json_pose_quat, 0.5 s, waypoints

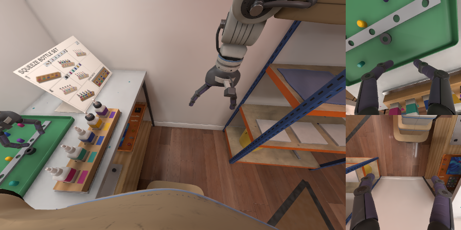R 397 -99 1067, 0 0 -100, 0 100 0, 126, tips 0 -74 146, 0 74 147. L 254 625 928, 0 -1 -100, 96 -29 0, 45, tips 0 31 146, 0 -30 147. Base. Camera 96 11 1376, 61 7 -79, 11 -99 0
{"right": {"position": [0.397, -0.099, 1.067], "rotation": [0.000, 0.000, -1.000, 0.001], "gripper": 0.126, "thumb": [0.000, -0.074, 0.146], "index": [0.000, 0.074, 0.147]}, "left": {"position": [0.254, 0.625, 0.928], "rotation": [0.005, 0.804, 0.594, -0.003], "gripper": 0.045, "thumb": [0.000, 0.031, 0.146], "index": [0.000, -0.030, 0.147]}, "base": [0.000, 0.000, 0.000]}

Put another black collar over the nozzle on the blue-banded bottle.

{"left": {"position": [0.221, 0.687, 0.885], "rotation": [0.000, 0.682, 0.732, 0.001]}}
